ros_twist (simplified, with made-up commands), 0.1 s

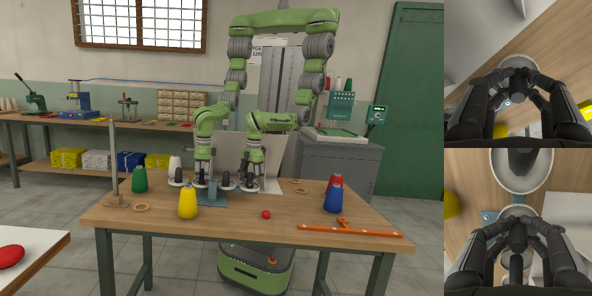R 540 -131 76, -1 -1 -100, -88 -47 1, 6, tips 19 -10 145, 18 11 146, -18 12 146, -18 -12 146. L 460 52 79, 1 0 -100, 27 96 0, 8, tips 20 11 145, 18 -13 146, -18 -10 146, -18 11 146. Base. Camera 1334 344 452, -87 -43 -25, -45 89 6

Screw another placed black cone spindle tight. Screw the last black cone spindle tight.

right_twist: {linear: {x: 0.000, y: 0.000, z: 0.000}, angular: {x: 0.00, y: -0.05, z: -1.90}}
right_gripper: {position: 0.000}
right_thumb: {thumb_x: 0.000, thumb_y: 0.000, thumb_z: 0.000}
right_index: {index_x: 0.000, index_y: 0.000, index_z: 0.000}
right_middle: {middle_x: 0.000, middle_y: 0.000, middle_z: 0.000}
right_ring: {ring_x: 0.000, ring_y: 0.000, ring_z: 0.000}
left_twist: {linear: {x: 0.000, y: 0.000, z: 0.000}, angular: {x: -0.01, y: 0.01, z: -1.93}}
left_gripper: {position: 0.000}
left_thumb: {thumb_x: 0.000, thumb_y: 0.000, thumb_z: 0.000}
left_index: {index_x: 0.000, index_y: 0.000, index_z: 0.000}
left_middle: {middle_x: 0.000, middle_y: 0.000, middle_z: 0.000}
left_ring: {ring_x: 0.000, ring_y: 0.000, ring_z: 0.000}
cmd_vel: {linear: {x: 0.000, y: 0.000}, angular: {z: 0.00}}
